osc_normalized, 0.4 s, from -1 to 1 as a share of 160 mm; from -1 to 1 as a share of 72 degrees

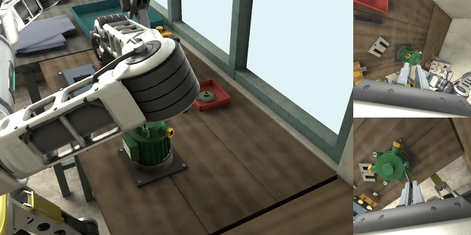R 308 -4 182, -2 -1 -100, -31 -95 1, 6. L 431 217 270, 0 -71 -71, 1 -71 71, 18. Base. Camera 214 -665 679, 25 76 -60, 94 -34 -3

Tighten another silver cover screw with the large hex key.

[-0.009, -0.042, 0.006, -0.003, 0.000, 0.116, 1.00, 0.000, 0.000, 0.000, 0.000, 0.000, 0.000, 0.66, 0.000, 0.000, 0.000]
